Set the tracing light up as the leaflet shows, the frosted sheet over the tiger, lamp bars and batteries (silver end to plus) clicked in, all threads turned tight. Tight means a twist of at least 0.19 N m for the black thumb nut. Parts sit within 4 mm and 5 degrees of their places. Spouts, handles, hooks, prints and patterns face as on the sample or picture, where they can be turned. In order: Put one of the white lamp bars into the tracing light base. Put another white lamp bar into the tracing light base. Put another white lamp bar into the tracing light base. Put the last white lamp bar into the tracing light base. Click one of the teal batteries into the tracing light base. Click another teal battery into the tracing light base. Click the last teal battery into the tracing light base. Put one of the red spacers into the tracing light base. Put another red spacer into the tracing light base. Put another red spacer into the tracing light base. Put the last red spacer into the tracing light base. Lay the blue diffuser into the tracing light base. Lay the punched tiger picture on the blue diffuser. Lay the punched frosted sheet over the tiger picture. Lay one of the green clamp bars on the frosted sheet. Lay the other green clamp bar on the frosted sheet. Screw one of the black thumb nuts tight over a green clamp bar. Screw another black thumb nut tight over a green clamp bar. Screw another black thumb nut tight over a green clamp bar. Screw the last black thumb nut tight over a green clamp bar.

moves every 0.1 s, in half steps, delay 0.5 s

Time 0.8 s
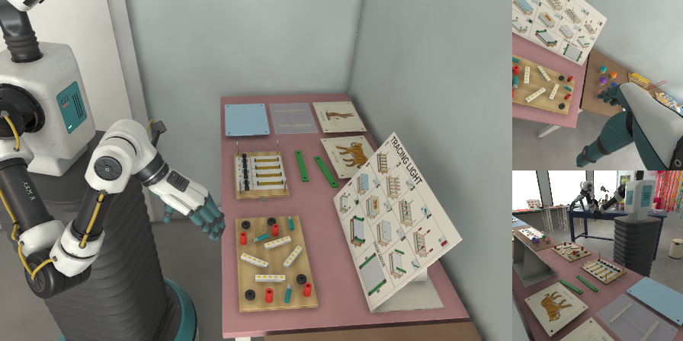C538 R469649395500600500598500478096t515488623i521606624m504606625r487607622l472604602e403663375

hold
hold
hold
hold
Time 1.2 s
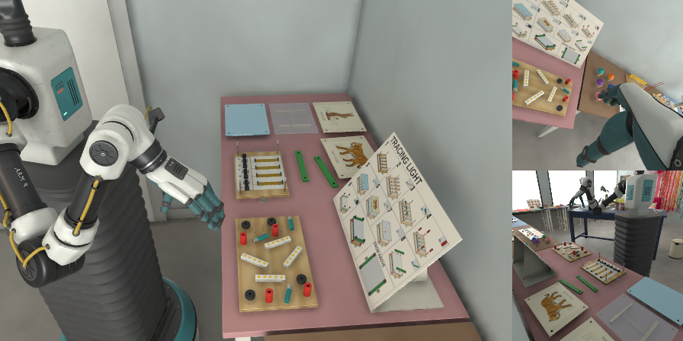C538 R469643395500600500598500478096t515488623i521606624m504606625r487607622l472604602e402654376

R498496505
R499496509502500499500
R501498513506500498500
R503498518509498496500
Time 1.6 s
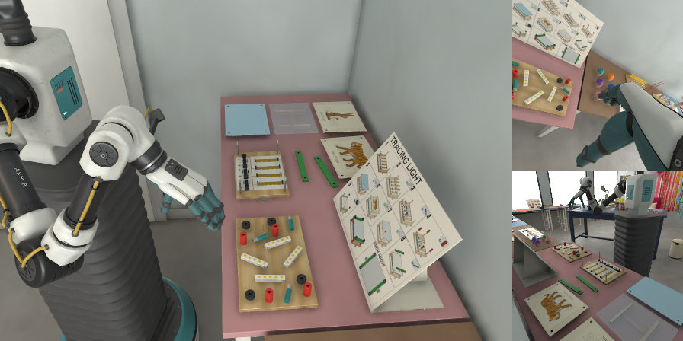C538 R469643394500600500598500478096t515488623i521606624m504606625r487607622l472604602e401654376

R503500523513498495500
R503500529518498492500
R501500534523498493500
R502498540527498491500
R499498546531498491500
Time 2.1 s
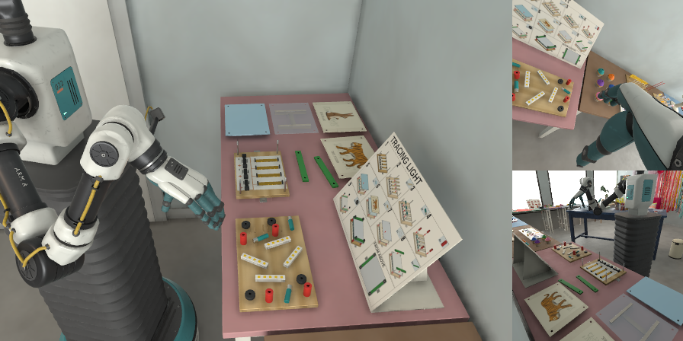C538 R470643396500600502598500478096t515488623i521606624m504606625r487607622l472604602e401655376

R499496550536498492500
R495492556543498493500
R494486559548498495500
R491480562553500498500
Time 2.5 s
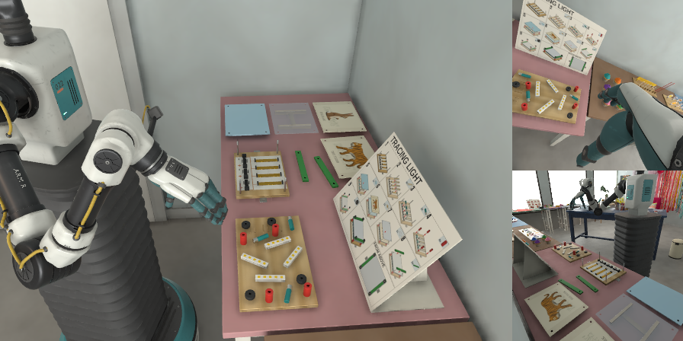C538 R471644402505599516598498480096t515488623i521606624m504606625r487607622l472604602e398656376

R488472561560500499500
R484466561566502503500
R480456556572504507500
R479448550578504511500
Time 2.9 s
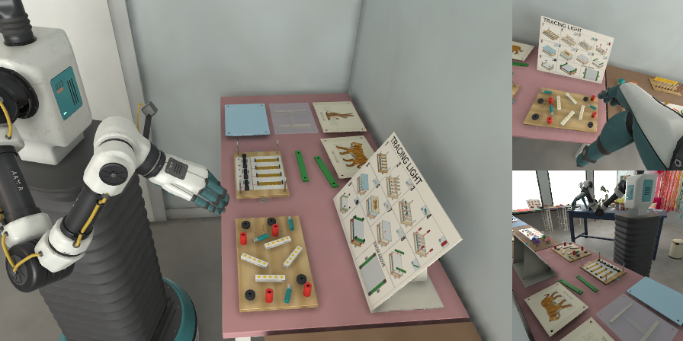C538 R471643412510591540598498480096t515488623i521606624m504606625r487607622l472604602e394659376

R478440541582504516500
R481432527586506521500
R481426512593506526500
R487422495598508533500
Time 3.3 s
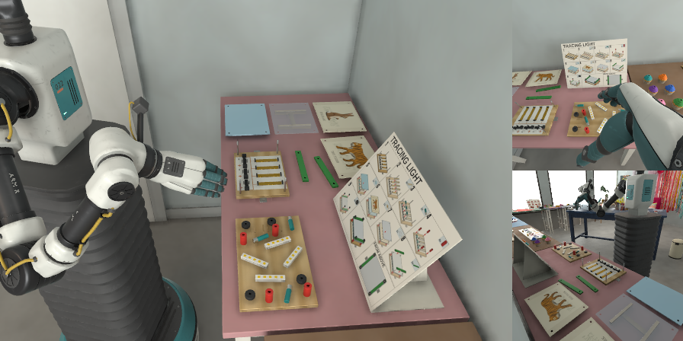C538 R468637425510568573598507481096t515488623i521606624m504606625r487607622l472604602e389661375

R492422475602508538500
R498426458606506543500
R502434443612504547500
R506442430621500552500
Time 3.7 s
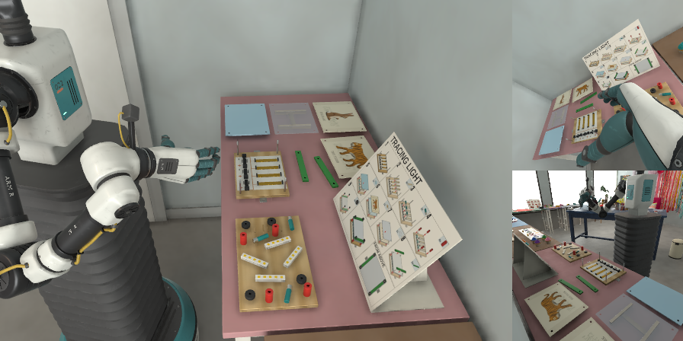C538 R464623433508519598595527486096t515488623i521606624m504606625r487607622l472604602e381664375

R510458418630494557500
R514482408635490559500
R517512400637488560500
R522542396641488563500
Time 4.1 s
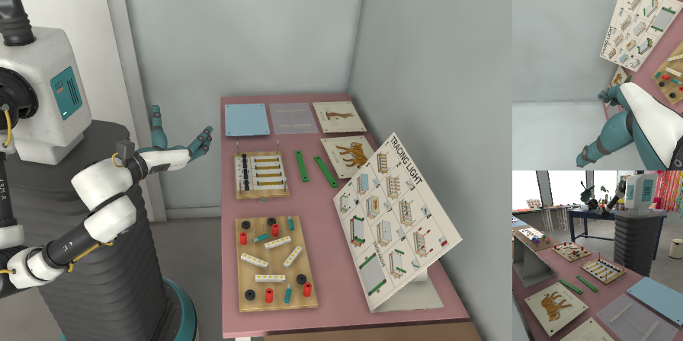C538 R463606426517455588584553511096t515488623i521606624m504606625r487607622l472604602e373666375

R523576398643486564500
R521606405645484563500
R515632422642486560500
R509656442642488560500
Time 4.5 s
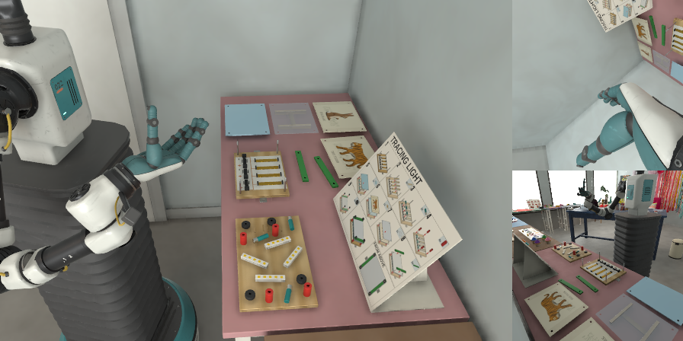C538 R466598409538415536564553556096t515488623i521606624m504606625r487607622l472604602e366670379

R497672467642490560500
R485680491641494559500e443508545
R472684516639498559500
R459688543637500560500
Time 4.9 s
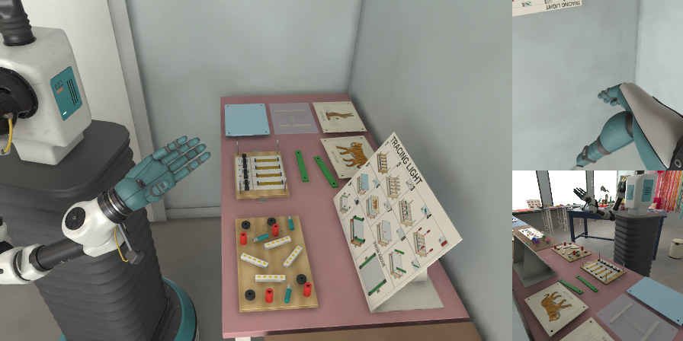C538 R471616383576449460542493590096t515488623i521606624m504606625r487607622l472604602e352675388

R448664558628502558500
R444644564610504556500
R457616548576498553500
R478586520539490547500
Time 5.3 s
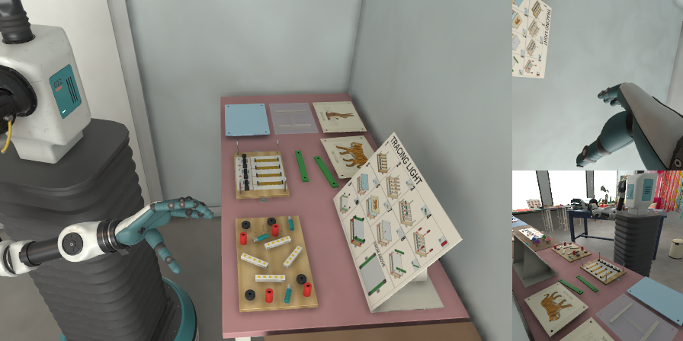C538 R470652376584528454553436556096t515488623i521606624m504606625r487607622l472604602e341676397

R497558486506480541500
R505540465490474534500
R506528456484472530500
R501518454485474528500
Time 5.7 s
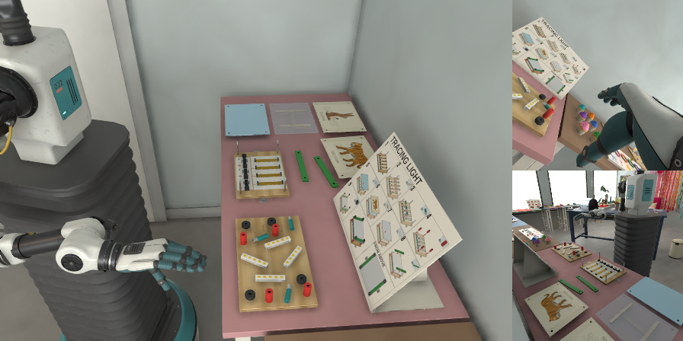C538 R459687389562579499579438500096t515488623i521606624m504606625r487607622l472604602e333676402

R497508456487476525500
R493502457488478522500
R494496459489480520500
R492492460490482517500
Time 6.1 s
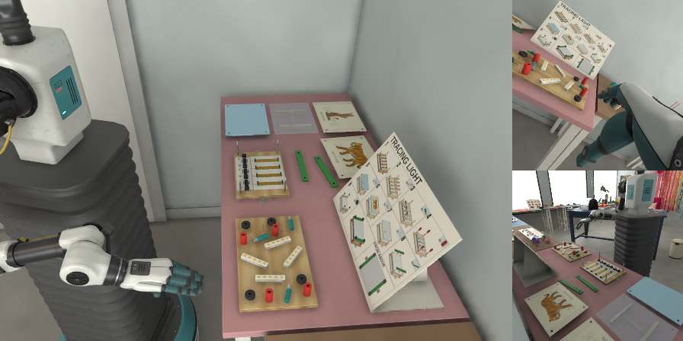C538 R457699387538592511592461508096t515488623i521606624m504606625r487607622l472604602e339671386

R491488463492484516500
R490486465493486516500
R490484472495486513500
R492484475496488510500
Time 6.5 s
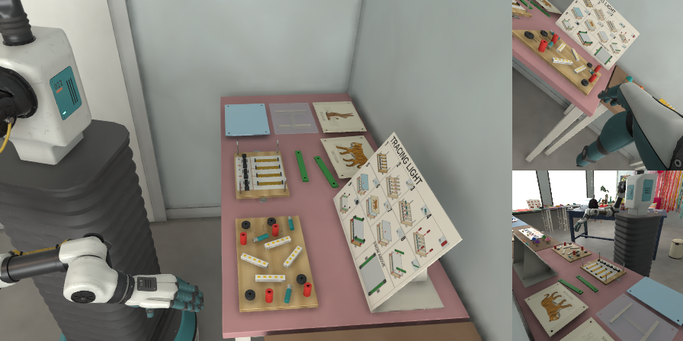C538 R455702377521598507594478526096t515488623i521606624m504606625r487607622l472604602e344663374

R493486479497490508500
R495486483496492506500
R495486487498494505500
R497490493
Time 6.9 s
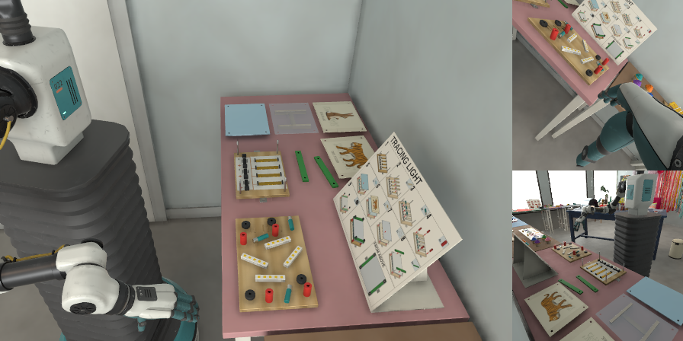C538 R453700370509600504592490537096t515488623i521606624m504606625r487607622l472604602e348656366

R498492496499498503500
R500496500
hold
hold
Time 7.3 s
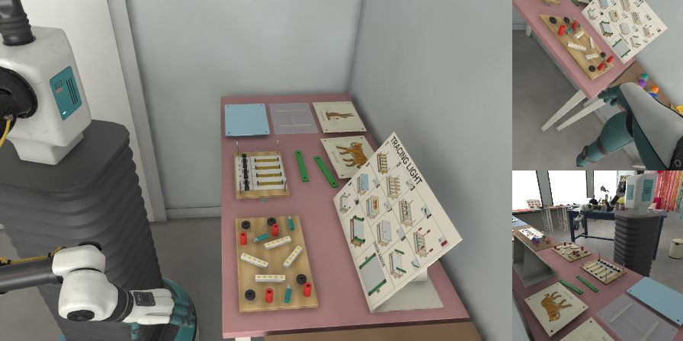C538 R451698366504600502590495543096t515488623i521606624m504606625r487607622l472604602e349652363

hold
hold
R502494504
hold
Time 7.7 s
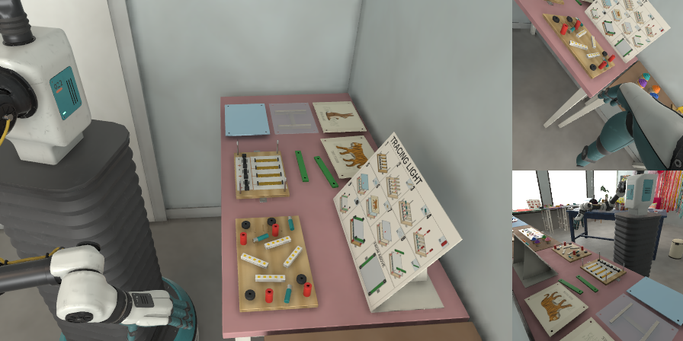C538 R450697364502600501589497545096t515488623i521606624m504606625r487607622l472604602e350651361

hold
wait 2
Rr500499500
Ri501500500m501500500r500480501l501492504
Ri502500500m502500500r501448487l503463506
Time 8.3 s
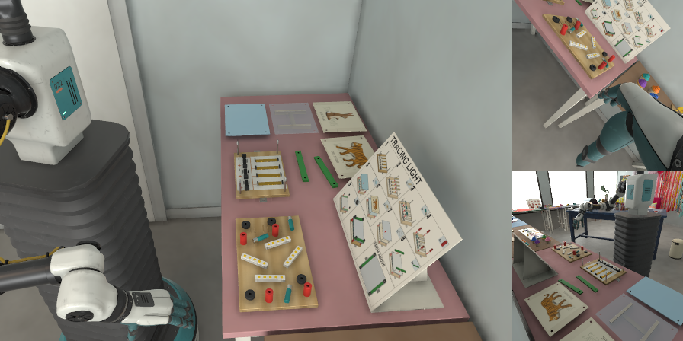C538 R451697364502600501589497545096t515488623i521606624m504606625r487607622l472604602e350650361

Rr502437457l507439486
Ri502500500r502457447l507445457
Rr502485460l505473453
Rr501498486
Rr500500498l500500493
Rr500500498l500500498 B500500501
Rr500500498l500500498 B500500507
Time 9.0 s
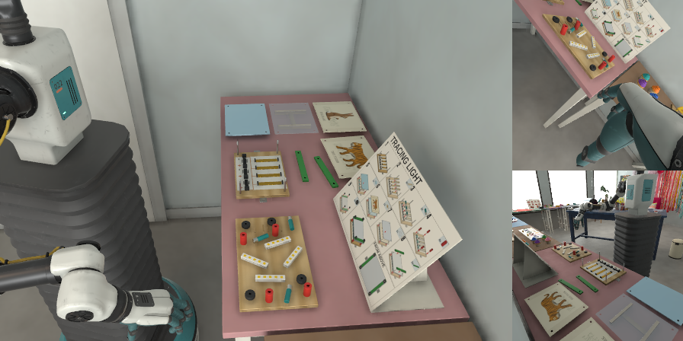C538 R451697364502600501589497545096t515488623i523606624m506606625r489545595l475553601e350650361

Rr500500498l500500498 B501500518
R502498504r500500498l500500499 B501500532
B502500545
B502500557
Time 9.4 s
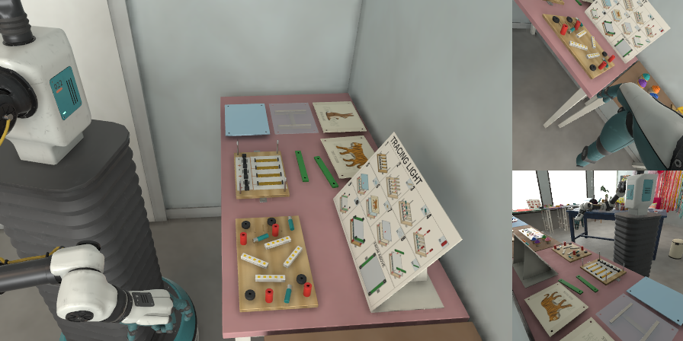C538 R450697364502600501589497545096t515488623i524605624m506606625r490540570l479539562e350650361

B503500566
B503499573
B503499577
B503500580
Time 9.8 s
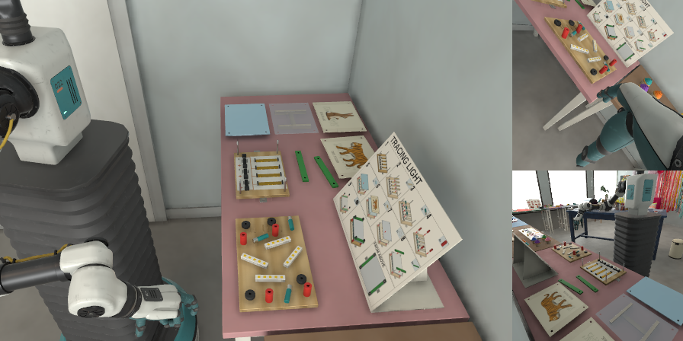C538 R456697368502600501587497549096t515488623i524605624m506606625r490540567l479539560e355650361

B504500578
B504500576
B503500570
B502500562
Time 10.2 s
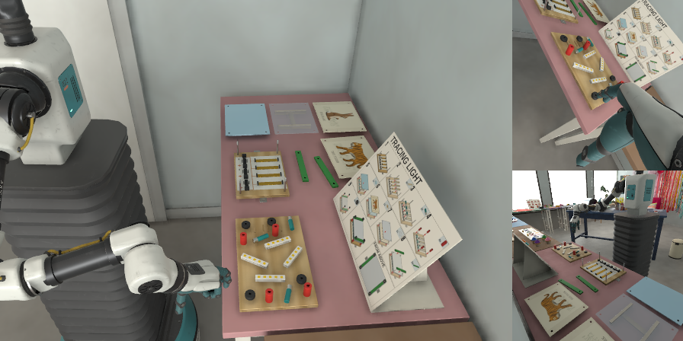C538 R474697385502600502577497564096t515488623i524605624m506606625r490540566l479539560e377651360

B502500553
B502500541
B501500527
B500500514
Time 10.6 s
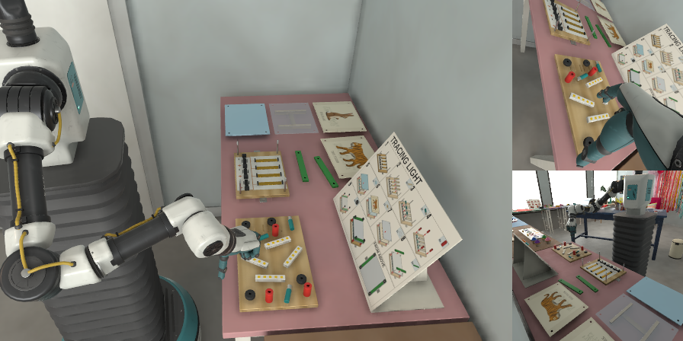C538 R495697414501600502558498581096t515488623i524605624m506606625r490540566l479539560e409651366

hold
hold
hold
hold
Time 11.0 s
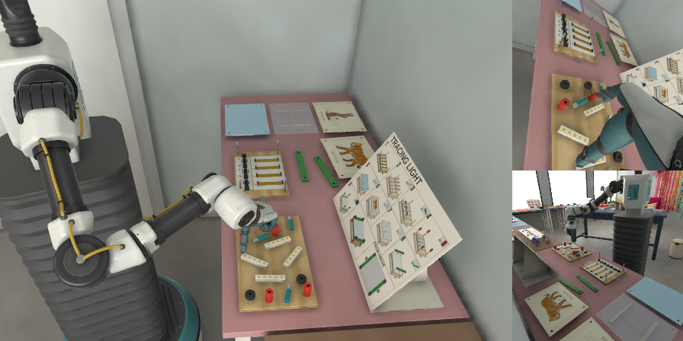C538 R503697432501600502546498589096t515488623i524605624m506606625r490540566l479539560e423651372

hold
R498518494t500508501i500489501m500492500
R496538484t500512501i500485501m500488500
R494558474t500512501i500487500m500488500
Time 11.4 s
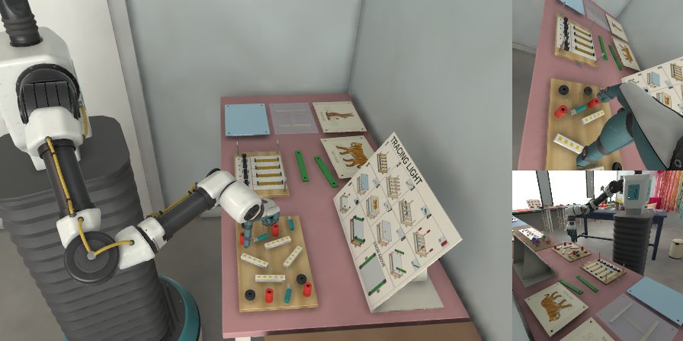C538 R503697434501600502545497589096t515488623i524605624m506606625r490540566l479539560e424651372

R492564471t500512500i500489500m500488500
R494562474t500513500i500488500m500488500
R495548478t500513500i500487500m500488500
R497526488t500512500i500488500m500488500
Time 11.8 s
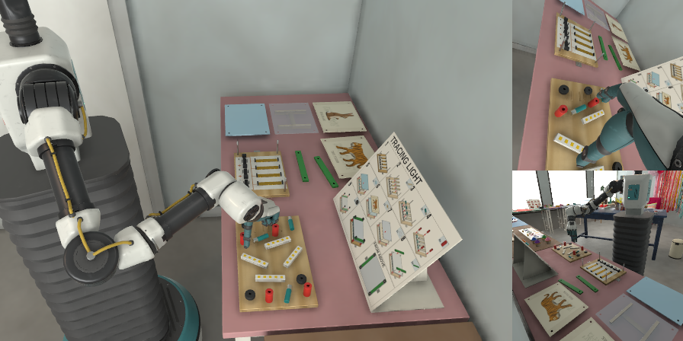C538 R503699433501600502545497589094t515492624i524599626m506602625r490540566l479539560e423651372

Rt500511500i500488500m500488500
Rt500510500i500495500m501488500
Rt500509500i500495500m501493500
Rt500502500i500497500m500495500
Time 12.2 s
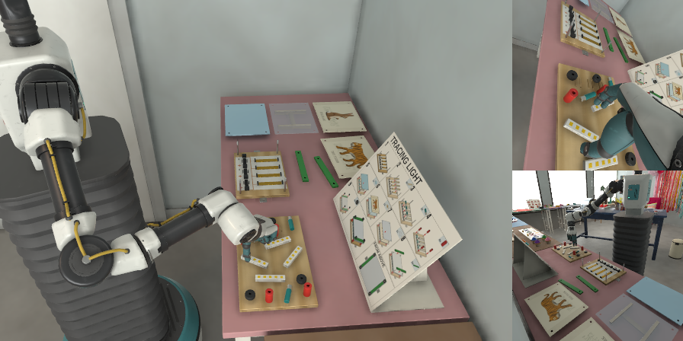C538 R502710428501600502545497589066t515506624i524585625m506588625r490540566l479539560e420654373

Rt500503500m500497500
Rt500505499i500497499m500496499
Rt500503500i500499500m500499500
Rt501513497i499493499m500493498r500500498l500500499
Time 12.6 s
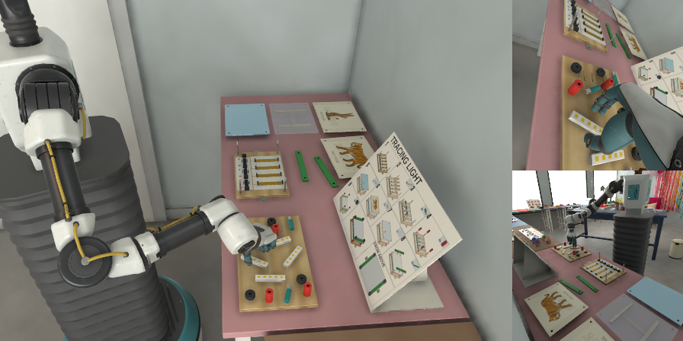C538 R501714427501600502545497589035t515521624i524571625m506572625r490540566l479539560e419655373

R499498503t500499500i500501500m499500500r500501500l501500500
Rm500501500
Rt499494501r500500501
hold
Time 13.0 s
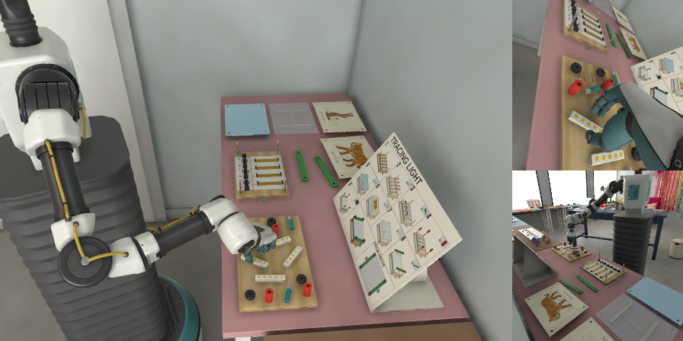C538 R502714427501600502545497589026t515526624i524567625m507567625r490540566l479539560e419655373

hold
R499506503
R500514504
R500520504
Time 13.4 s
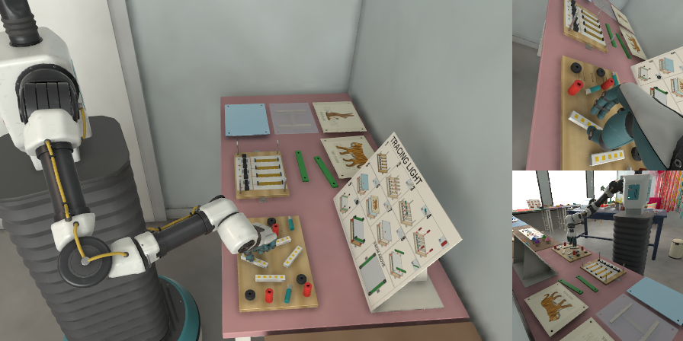C538 R501714427501600502545497589022t515529624i524566625m506566625r490540566l479539560e419655373

R499518503
R500516500
R498510501
R499504503
hold
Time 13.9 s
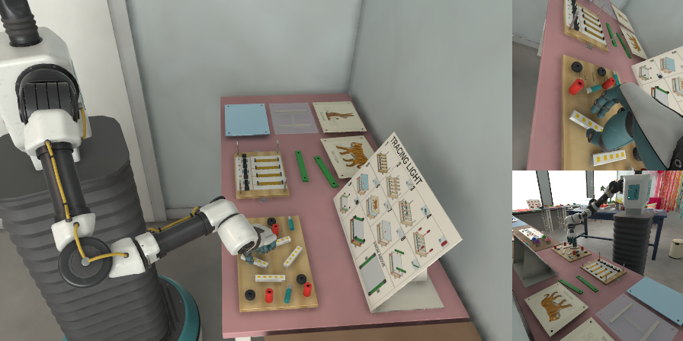C538 R502716427501600502545497589026t515526624i524568625m506567625r490540566l479539560e418658375

hold
Rt500504500i500496500m500496500
hold
Rm500496500
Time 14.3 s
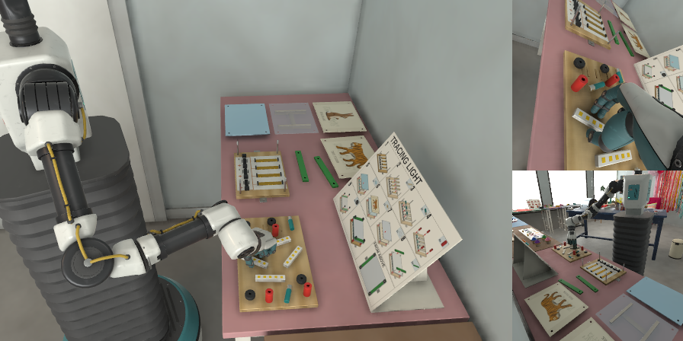C538 R502719427501600502545497589026t515526624i524568625m506567625r490540566l479539560e418659377

Rt500504500i500496500m500496500
Rt500504500m500496500
Rt500504500i500496500m500496500
Rt500505500i500496500m500496500
Rt500506499i500496500m500496500
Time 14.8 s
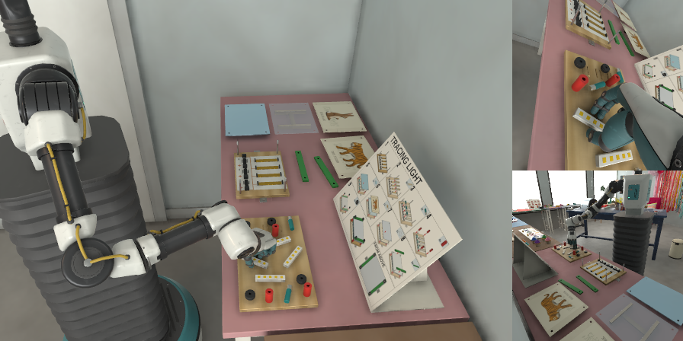C538 R502719427501600502545497589022t515528624i524565625m506564625r490540566l479539560e418659377

Rt500502499i500496500m500495500
Rt501507498i499498499m500498499
Rt502518495i498494498m499494497r500500497l500500498
Rt503529490i498490496m499490494l500500497
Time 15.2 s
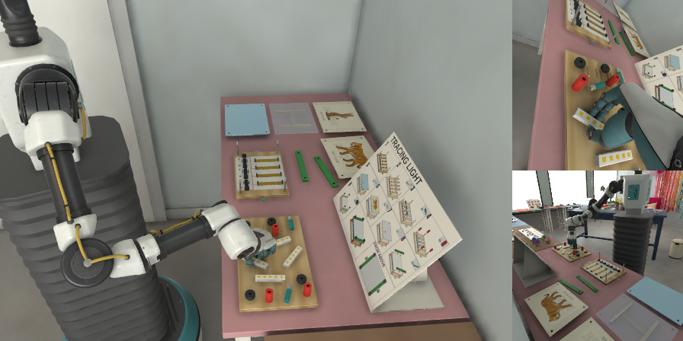C538 R501719427501600502545498589016t515529625i524561625m506560625r490540566l479539560e418659377

Rt503531488i498488495m499488493r500500497
Ri498487494m499487493r500500497l501500497
Rr500500497
Rr500500497l501501498
Ri497487495r500500497l500500498
